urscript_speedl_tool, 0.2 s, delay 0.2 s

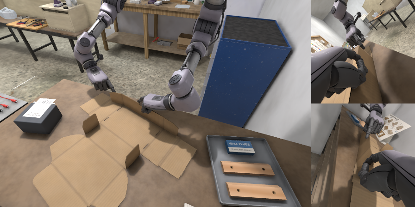R -250 522 639, 12 98 -13, 66 -18 -73, 0, tips 33 78 95, 26 110 121, 5 40 64, -11 37 59, -27 36 54. L -30 509 479, -36 93 5, 80 34 -50, 0, tips 32 -78 95, 27 -111 121, 5 -40 62, -11 -38 59, -27 -36 54. Base. Camera 561, 1 69 73, 100 -1 0

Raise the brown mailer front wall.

speedl(in_tool([-0.051, 0.112, 0.023, 0.00, 0.00, 0.00]), a=5) # right
rq_move(255) # right
set_thumb([0.000, 0.000, 0.000]) # right
set_index([0.000, 0.000, 0.000]) # right
set_middle([0.000, 0.000, 0.000]) # right
set_ring([0.000, 0.000, 0.000]) # right
set_little([0.000, 0.000, 0.000]) # right
speedl(in_tool([0.000, 0.000, 0.000, 0.00, 0.00, 0.00]), a=5) # left
rq_move(255) # left
set_thumb([0.000, 0.000, 0.000]) # left
set_index([0.000, 0.000, 0.000]) # left
set_middle([0.000, 0.000, 0.000]) # left
set_ring([0.000, 0.000, 0.000]) # left
set_little([0.000, 0.000, 0.000]) # left
set_base([0.000, 0.000, 0.00])
